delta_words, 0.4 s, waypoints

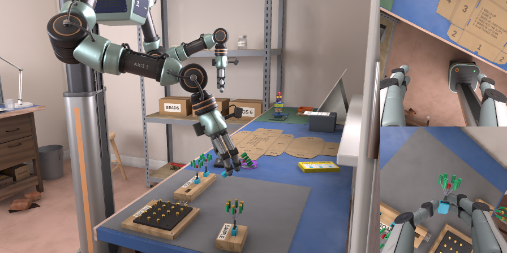R 91 286 803, 36 92 -12, 19 -20 -96, 14, tips 0 -16 145, 12 14 146, -12 16 147. L 142 180 1608, 0 100 0, -6 0 -100, 126, tips 0 75 145, 12 -74 147, -12 -74 147. Base. Camera 389, -1 22 98, 100 3 0

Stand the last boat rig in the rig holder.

R left 71 away 35 ccw 14 tipright 25 close 14t500508497i500496499m500491497 L right 0 tipaway 0 B500500500
